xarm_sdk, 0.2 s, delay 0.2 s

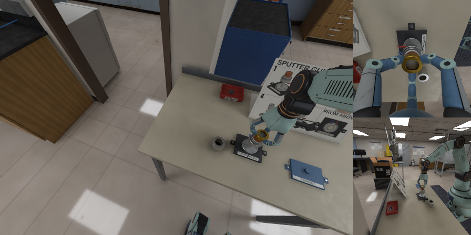R 433 107 138, 0 0 -100, -94 34 0, 38, tips 0 -28 145, 24 14 145, -23 13 144. Base. Camera 34 249 638, 47 30 -83, 54 -84 0
arm.set_servo_cartesian([433.3, 107.0, 138.2, 179.9, -0.1, -110.0])
arm.set_gripper_position(228)
arm.move_thumb(0.0, -27.5, 145.1)
arm.move_index(23.8, 13.7, 144.8)
arm.move_middle(-22.6, 13.2, 144.3)
base.move(0.0, 0.0, 0.0)

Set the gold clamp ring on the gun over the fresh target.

arm.set_servo_cartesian([433.2, 106.8, 133.7, 180.0, 0.0, -110.3])
arm.set_gripper_position(139)
arm.move_thumb(0.0, 5.1, 127.4)
arm.move_index(-13.3, -11.3, 116.8)
arm.move_middle(14.0, -8.4, 117.7)
base.move(-0.1, -0.2, 0.0)
